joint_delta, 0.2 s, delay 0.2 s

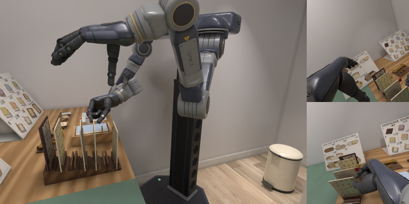R joints 30 30 -91 106 -31 -74 130, 508 18 149, 61 57 -56, 73 -67 11, 2, tips 15 34 124, 16 59 126, 6 44 74, -10 40 66, -22 39 60. L joints 19 56 -2 83 57 -94 -23, 599 178 338, 20 -45 -87, -73 52 -44, 96, tips 15 12 123, 21 -106 124, 4 -106 125, -13 -107 122, -28 -104 102. Torso joints 594. Base. Camera 781 568 371, -69 -67 -25, -70 71 2

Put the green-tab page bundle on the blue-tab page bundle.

R458506529456498515520501t500500500i500500500m500500500l500500500 L500500500500500500500500 B500500500
